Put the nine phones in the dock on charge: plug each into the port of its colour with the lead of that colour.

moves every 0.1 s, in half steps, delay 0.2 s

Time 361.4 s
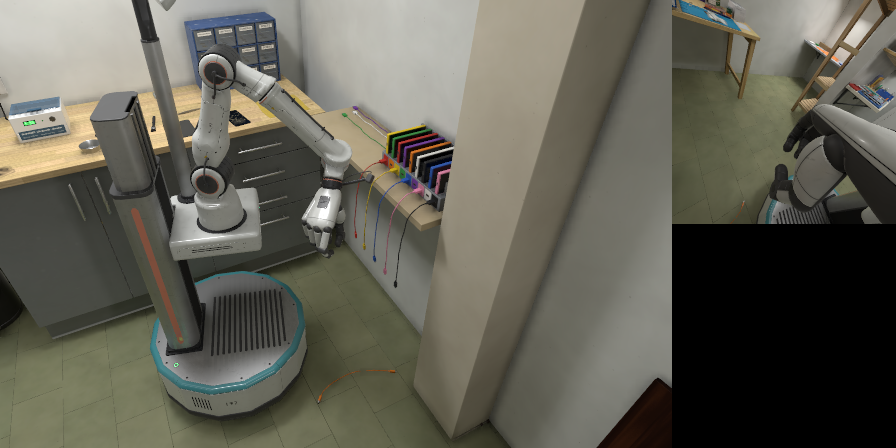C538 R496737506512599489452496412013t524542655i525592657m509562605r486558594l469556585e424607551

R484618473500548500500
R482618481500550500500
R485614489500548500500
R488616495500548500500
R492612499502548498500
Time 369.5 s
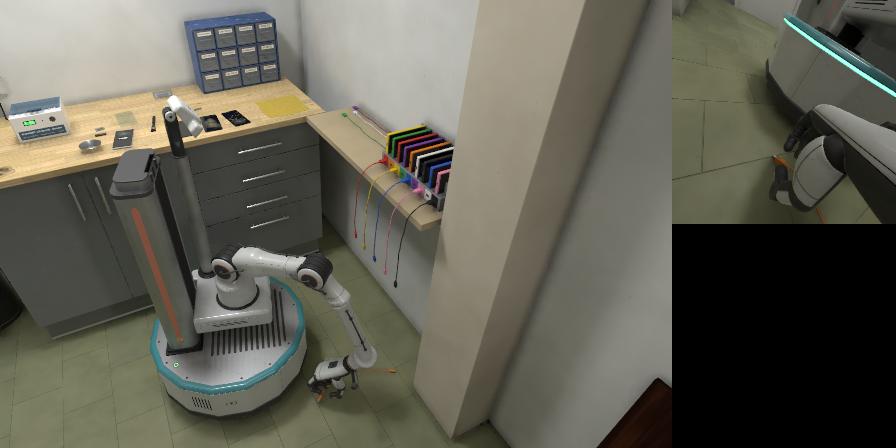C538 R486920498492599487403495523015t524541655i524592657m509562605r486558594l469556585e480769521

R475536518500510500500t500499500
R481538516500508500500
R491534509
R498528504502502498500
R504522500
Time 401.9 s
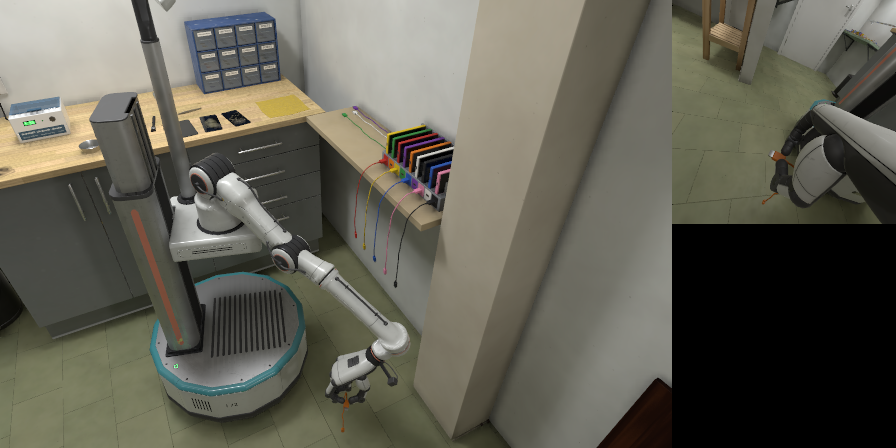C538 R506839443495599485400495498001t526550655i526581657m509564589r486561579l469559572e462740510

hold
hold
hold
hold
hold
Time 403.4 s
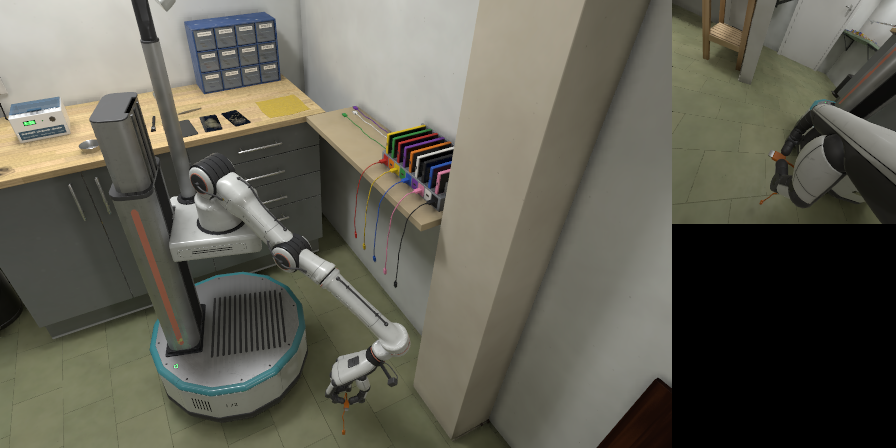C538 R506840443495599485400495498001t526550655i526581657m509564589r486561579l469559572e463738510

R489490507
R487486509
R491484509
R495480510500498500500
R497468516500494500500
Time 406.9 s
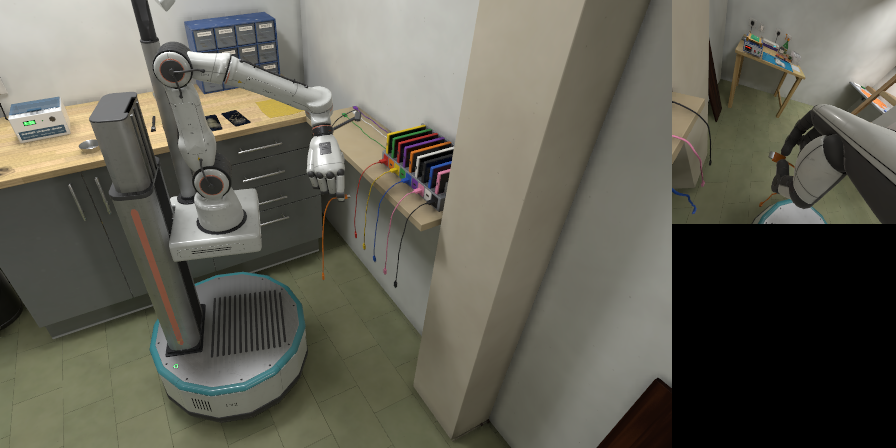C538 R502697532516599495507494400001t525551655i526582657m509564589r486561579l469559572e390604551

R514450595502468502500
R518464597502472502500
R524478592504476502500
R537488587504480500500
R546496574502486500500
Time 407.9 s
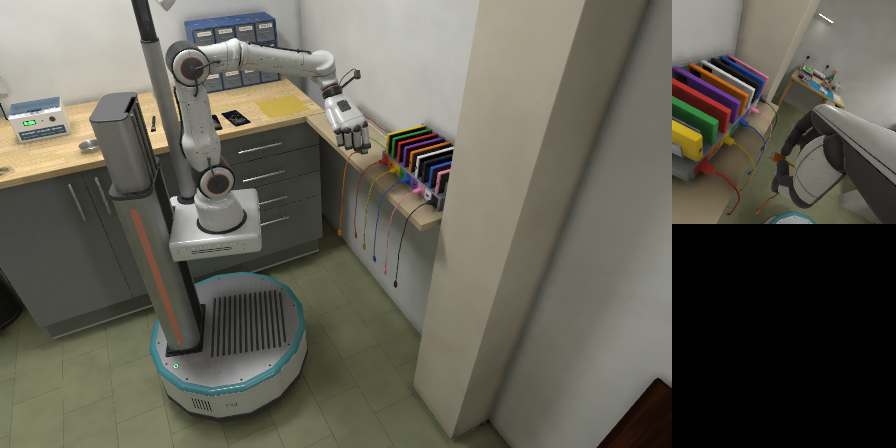C538 R518684574516599501544494410001t525550655i526582657m509564589r486561579l469559572e398603552

R521504512
R510500505
hold
hold
hold
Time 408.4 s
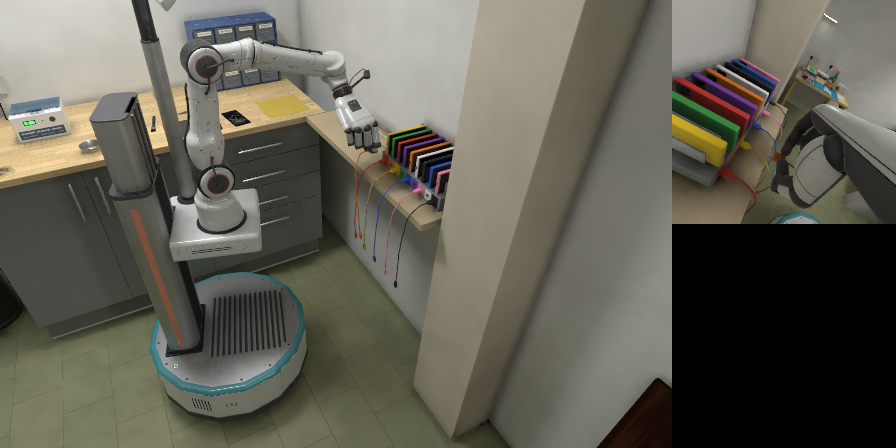C538 R525685578516599502544494410001t525550655i526581657m509564589r486561579l469559572e407604556

hold
hold
R498500498
hold
hold
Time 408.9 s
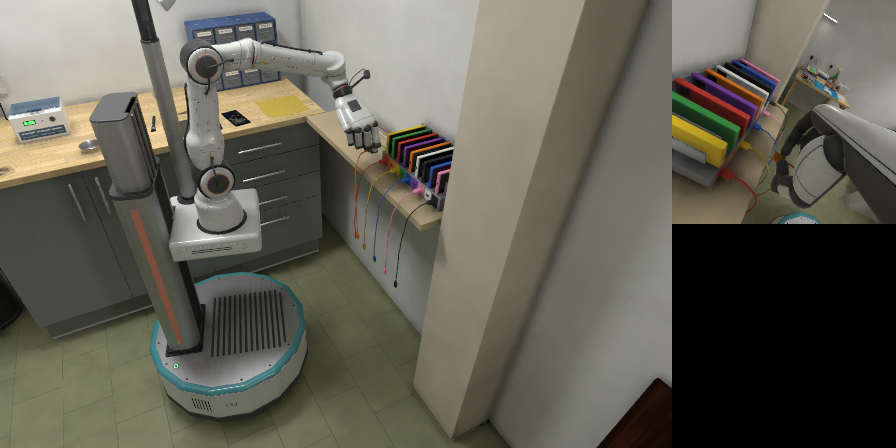C538 R525685578516599502544494410001t525550655i526581657m509564589r486561579l469559572e407604556

hold
hold
hold
hold
hold
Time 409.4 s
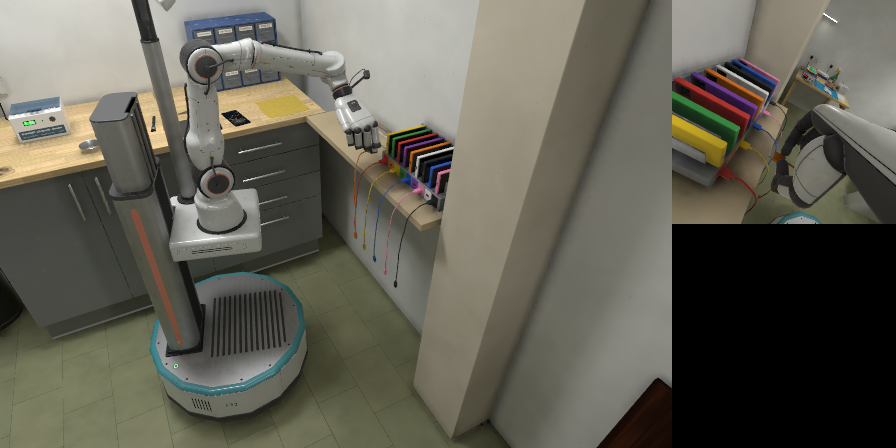C538 R524685578517599502544494410001t525550655i526581657m509564589r486561579l469559572e406604556

hold
hold
hold
hold
hold
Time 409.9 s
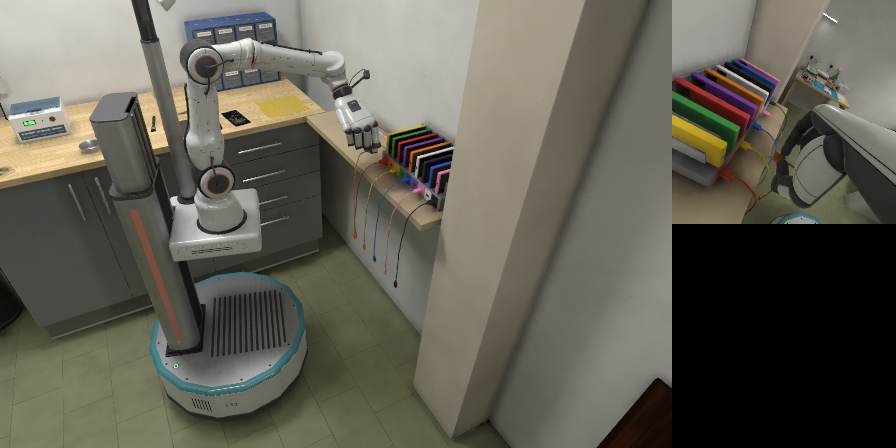C538 R524685578516599502544494410001t525550655i526581657m509564589r486561579l469559572e406604556

hold
hold
hold
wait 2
R502506500
R508514501t502511495i501490494
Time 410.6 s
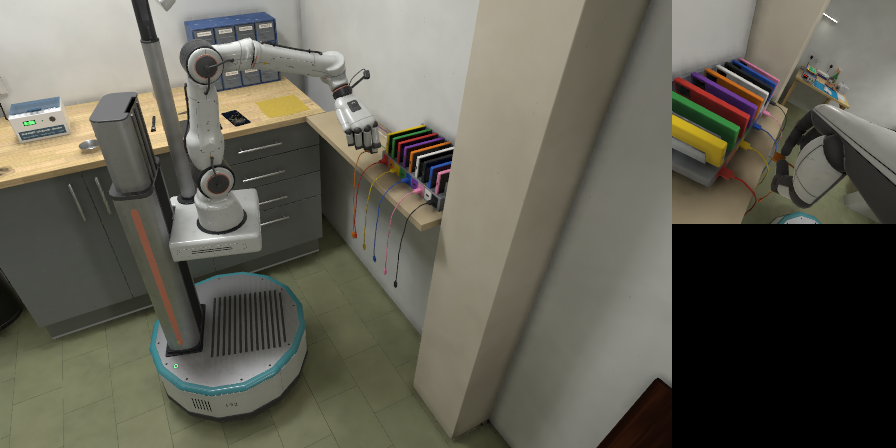C538 R524685578516599502544494410001t525550655i526581657m509564589r486561579l469559572e406604556

R514526505i501489494
R519534507t502513494i502488494
R523542510502502500500
R525544510
R525542510
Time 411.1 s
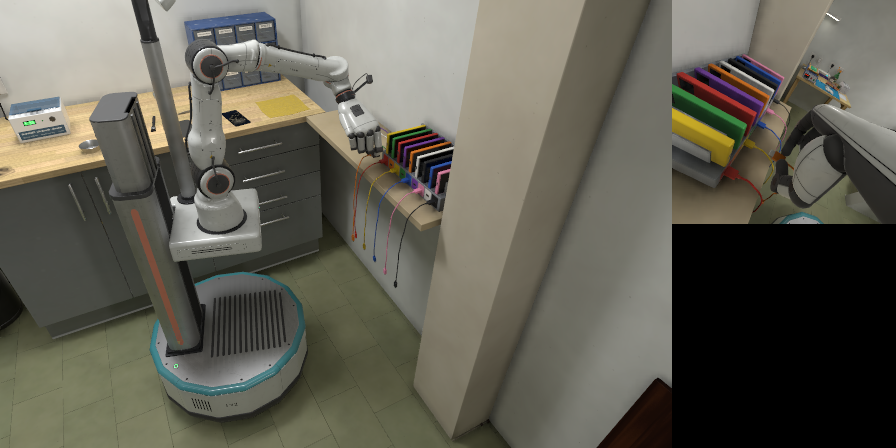C538 R527691580516599502544494410001t526550655i526581657m509564589r486561579l469559572e410604558

R523538510
R517526507
R508516503
R502506500502500500500
hold
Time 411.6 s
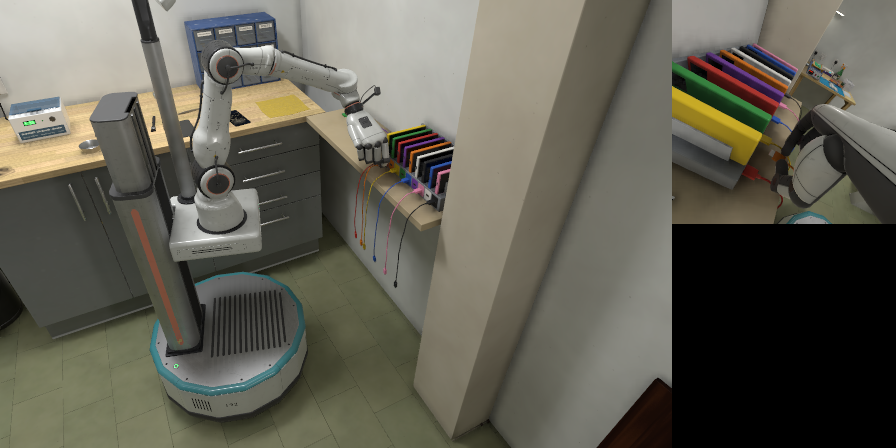C538 R534702583516599502543495410001t526550655i526581657m509564589r486561579l469559572e419606563

hold
R498498498
hold
hold
hold
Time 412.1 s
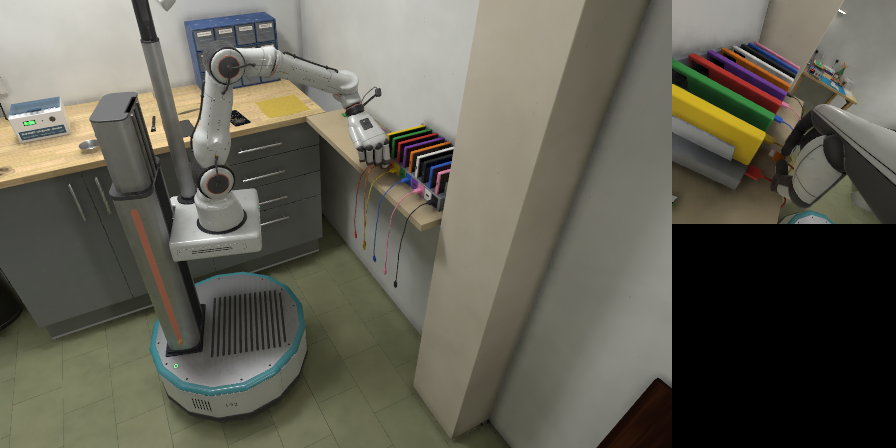C538 R534703583516599503543496410001t526550655i526581657m509564589r486561579l469559572e420606563

hold
hold
hold
hold
hold
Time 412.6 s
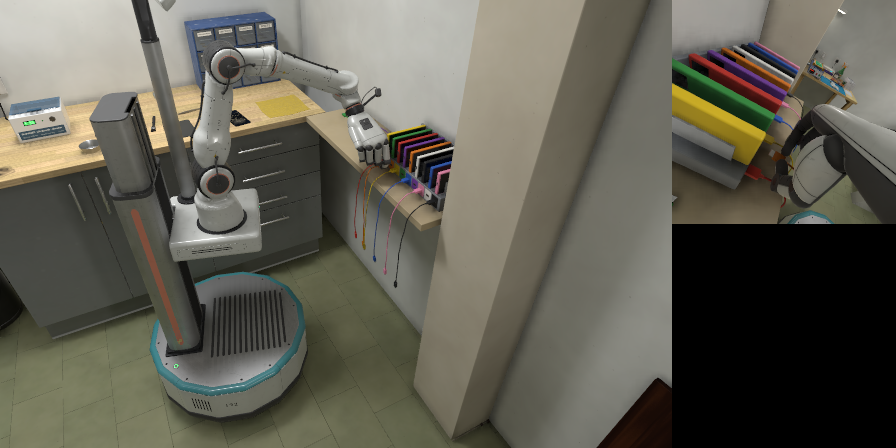C538 R534703583516599503543496410001t526550655i526581657m509564589r486561579l469559572e420606563

hold
hold
hold
hold
hold
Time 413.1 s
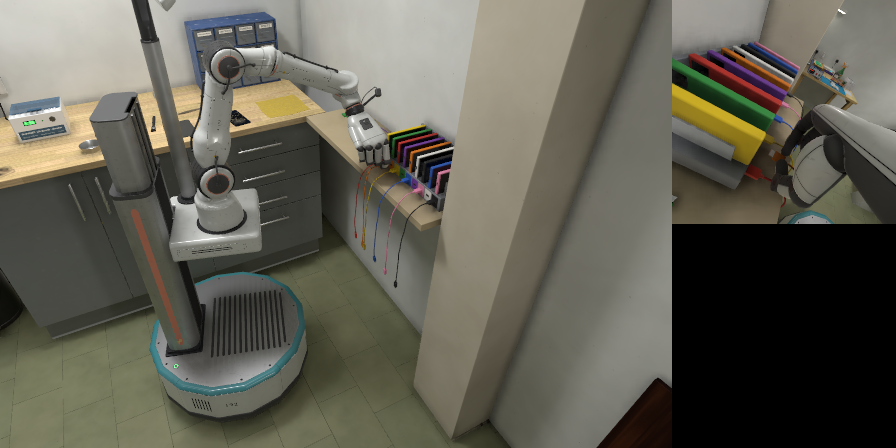C538 R534703583516599503543496410001t526550655i526581657m509564589r486561579l469559572e420606563

hold
R504502502500498500500
R510506505500496498500
R517510507502494498500
R519510509502494498500
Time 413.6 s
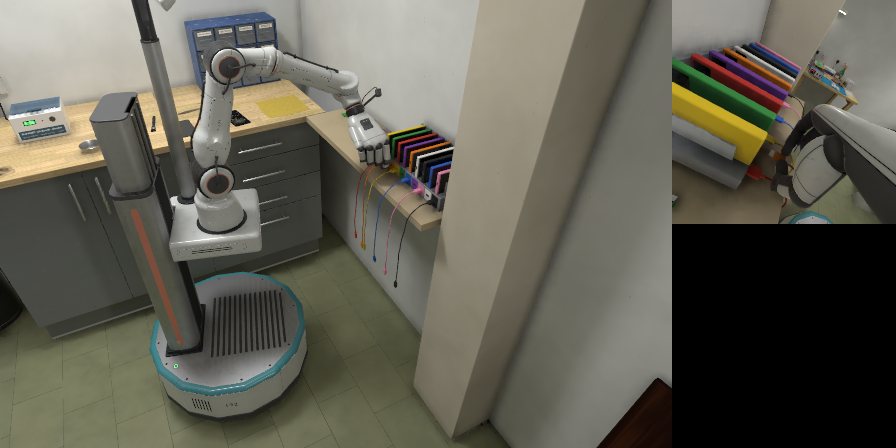C538 R535703583516599503544496410001t526550655i526581657m509564589r486561579l469559572e420607563

R515506507502496498500
R512502505502496498500
R508498503
R506498502
hold
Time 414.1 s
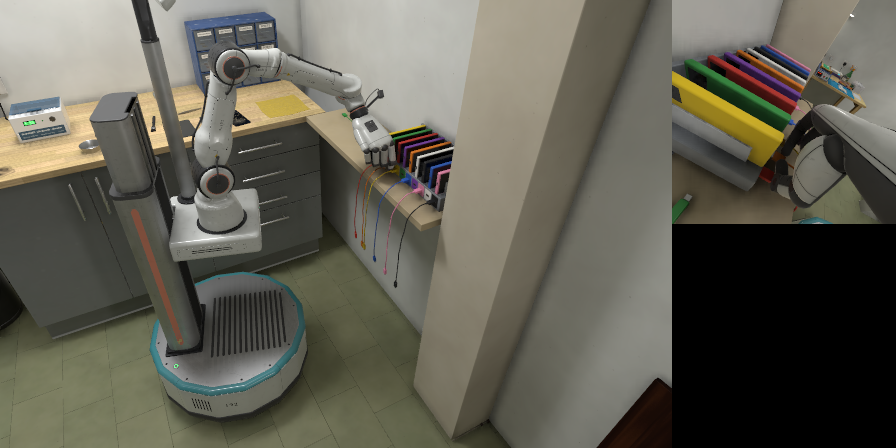C538 R539705586517598505548496412001t526550655i526581657m509564589r486561579l469559572e423607564

hold
hold
hold
hold
hold
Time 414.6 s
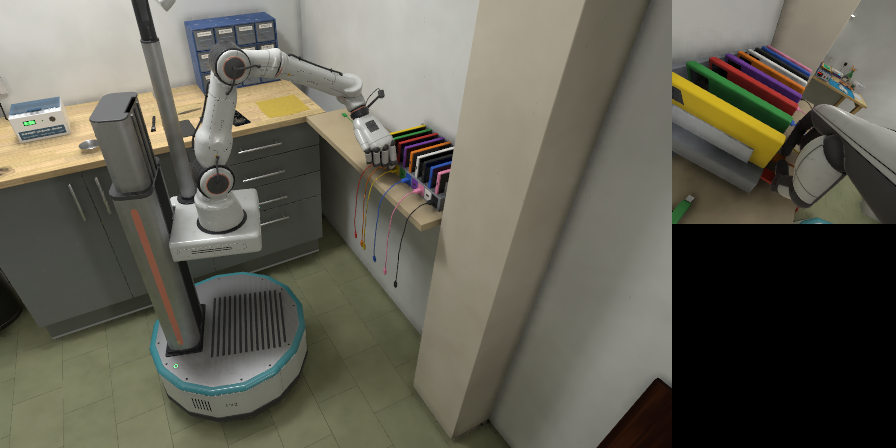C538 R540705586517598505548496412001t525550655i526581657m509564589r486561579l469559572e423608564

R500500500
R498500500
R496500498
hold
R498500496
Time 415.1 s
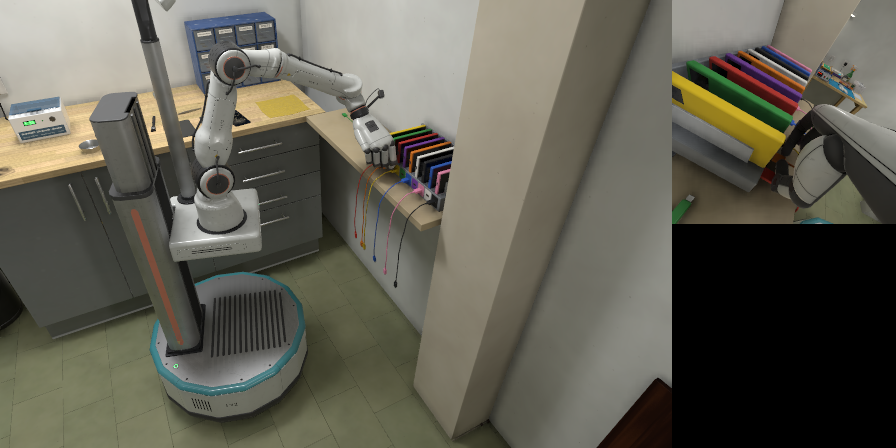C538 R540705586517598505548496412001t526550655i526581657m509564589r486561579l469559572e423608564

Rt500513494
R500500498
R502500500
hold
R502500500
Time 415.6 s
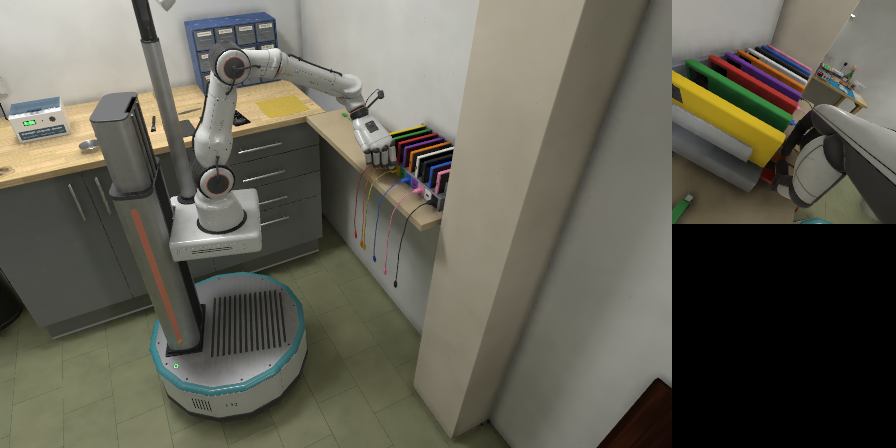C538 R540706586517598505548496412001t525550655i526581657m509564589r486561579l469559572e423608564

hold
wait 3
R498500498
hold
R496498496
R494498497500504500500
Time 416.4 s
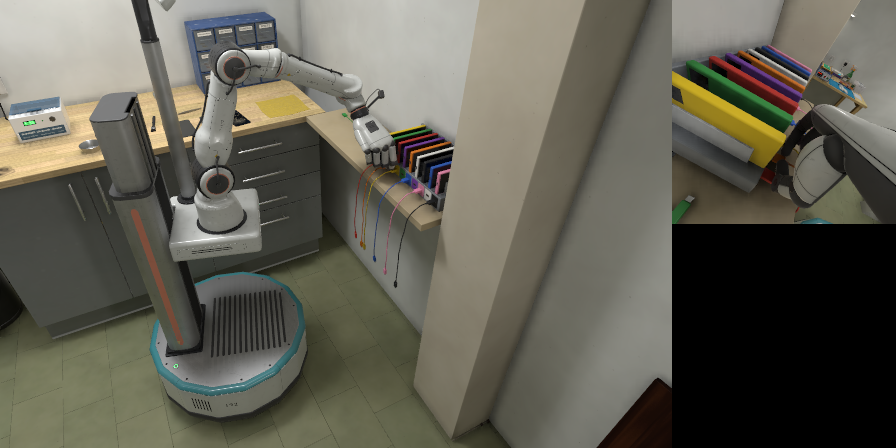C538 R540705586517598505548496412001t525550655i526581657m509564589r486561579l469559572e423608565

R494498497500506500500
R496498498500506500500
R498498498500506500500
R498498498500504500500
hold
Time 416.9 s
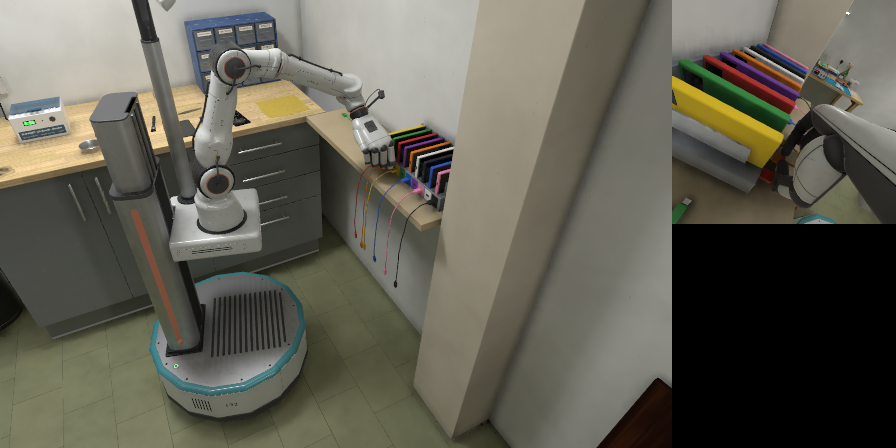C538 R539705585518598505545496411001t525550655i526581657m509564589r486561579l469559572e423608565

hold
R500498498
R500496498
R502496498
R502498500
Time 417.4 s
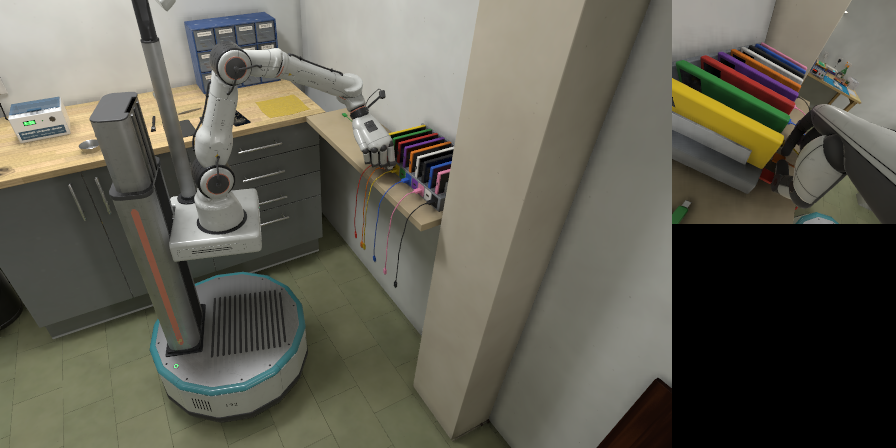C538 R539705585518598504544496410001t525550655i526581657m509564589r486561579l469559572e424608565

R504498500
R504498502
hold
R502498500
hold
